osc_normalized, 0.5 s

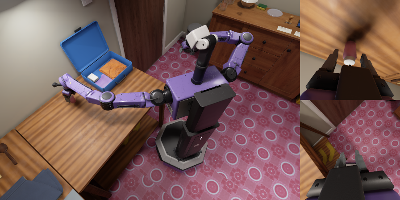R 479 -138 164, 46 10 -88, 8 -99 -7, 31. L 422 804 64, 16 26 -95, -84 54 1, 69. Base. Camera -470 455 1085, 53 -16 -83, -34 -94 -3

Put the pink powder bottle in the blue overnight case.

[0.000, 0.000, 0.000, 0.000, 0.000, 0.000, 0.33, 0.005, 0.017, -0.054, 0.000, 0.000, 0.000, -0.47, 0.000, 0.000, 0.000]
